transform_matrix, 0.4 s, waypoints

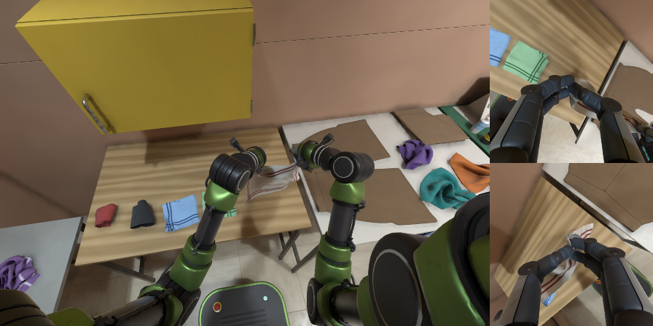R 499 -263 1069, 48 -2 -88, -66 -67 -34, 0, tips 0 -6 142, 12 8 145, -12 7 144. L 506 -87 1068, 48 -3 -88, 42 -87 26, 0, tips 0 3 143, 12 -4 144, -12 -7 146. Base. Head -9 54. Camera 105 -13 1654, 57 -9 -82, -15 -99 0
right matrix: 0.584 -0.656 0.479 0.499 -0.738 -0.674 -0.023 -0.263 0.338 -0.340 -0.878 1.069; gripper: 0.000; thumb: 0.000 -0.006 0.142; index: 0.012 0.008 0.145; middle: -0.012 0.007 0.144
left matrix: 0.771 0.416 0.482 0.506 0.488 -0.872 -0.028 -0.087 0.409 0.257 -0.876 1.068; gripper: 0.000; thumb: 0.000 0.003 0.143; index: 0.012 -0.004 0.144; middle: -0.012 -0.007 0.146
base: 0.000 0.000 0.000
head: -0.152 0.951

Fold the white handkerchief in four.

right matrix: 0.627 -0.676 0.387 0.469 -0.728 -0.685 -0.016 -0.256 0.276 -0.272 -0.922 1.049; thumb: 0.000 0.000 0.140; index: 0.012 0.003 0.142; middle: -0.012 0.002 0.142
left matrix: 0.816 0.425 0.392 0.477 0.469 -0.883 -0.019 -0.077 0.338 0.200 -0.920 1.048; thumb: 0.000 -0.003 0.140; index: 0.012 0.000 0.142; middle: -0.012 0.000 0.143
head: -0.152 0.949
